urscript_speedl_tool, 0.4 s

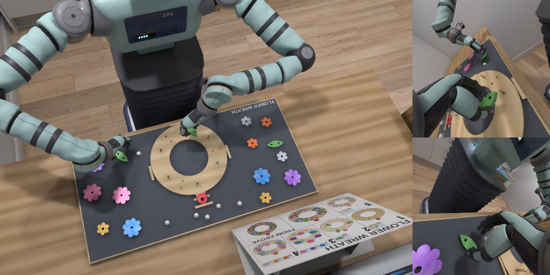R -236 1071 424, 0 100 0, 62 0 78, 40, tips 13 13 104, 20 66 105, 5 66 105. L -4 1046 497, 1 100 1, 80 -1 60, 18, tips 13 -21 104, 20 -52 105, 6 -51 105. Base. Camera 1128, 4 91 41, 100 -5 0

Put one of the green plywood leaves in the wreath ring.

speedl(in_tool([0.001, -0.001, 0.000, 0.00, 0.00, 0.00]), a=5) # right
rq_move(126) # right
set_thumb([0.000, 0.000, 0.000]) # right
set_index([0.000, 0.000, 0.000]) # right
set_middle([0.000, 0.000, 0.000]) # right
speedl(in_tool([0.085, -0.148, 0.043, 0.01, -0.01, -0.35]), a=5) # left
rq_move(245) # left
set_thumb([0.000, 0.000, 0.000]) # left
set_index([0.000, 0.000, 0.000]) # left
set_middle([0.000, 0.000, 0.000]) # left
set_base([0.000, 0.000, 0.000])
